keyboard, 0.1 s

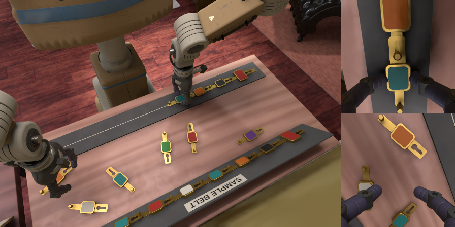R -265 558 135, 0 100 0, 4 0 100, 43, tips 0 -30 146, 0 29 147. L 45 623 437, 0 100 0, 44 0 -90, 27, tips 0 23 145, 0 -21 145. Base. Camera 644, 1 86 51, 100 -1 0

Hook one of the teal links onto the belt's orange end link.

L> a3 s1 x15
